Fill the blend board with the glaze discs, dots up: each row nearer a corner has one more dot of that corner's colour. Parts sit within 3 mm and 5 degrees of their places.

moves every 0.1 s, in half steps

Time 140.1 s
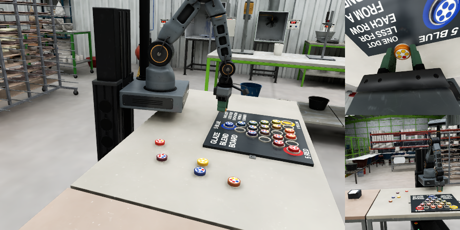C520 R565601547500600500462500408036e531474551

R602500466500496500500
R607502462
R610502463499496498500
R610500463499496498500
R608500464
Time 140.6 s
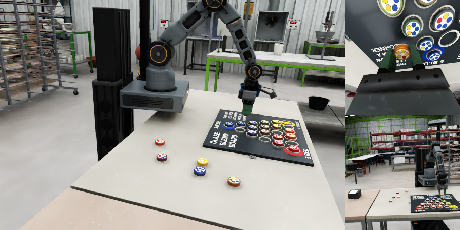C520 R592601538500600500465500406036e543484546

R607500462502496499500
R609500461
R610500463499496498500
R607504465499496498500
R600506467499496498500
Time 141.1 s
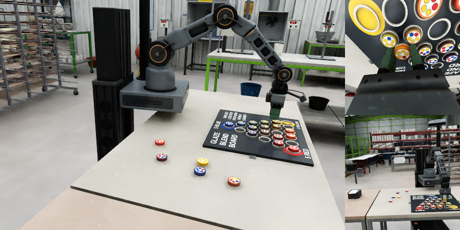C520 R620601528500600500468500405036e555501542

R580510473
R559512480
R531512489
R514508496
R504504499500498500500
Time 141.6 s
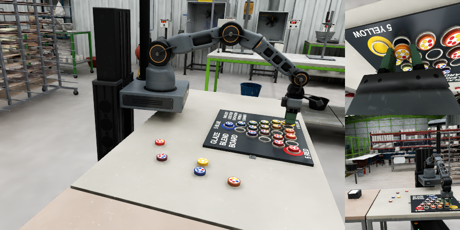C520 R633604524500600500468500405036e560515540

hold
hold
hold
R497508502
R496516505
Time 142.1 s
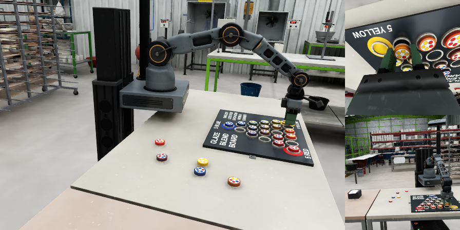C520 R633605524500600500469500405036e561515540

R498522504
R501520502
R500516500
R500510500500500500510
R500504500500500500507
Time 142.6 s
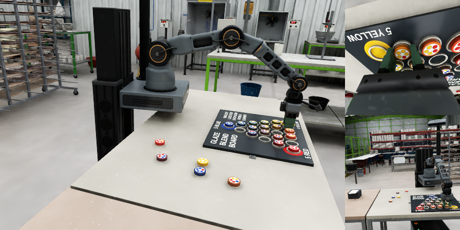C520 R633610524500600500469500405036e561518540

hold
hold
hold
hold
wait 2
R496486498500500500509
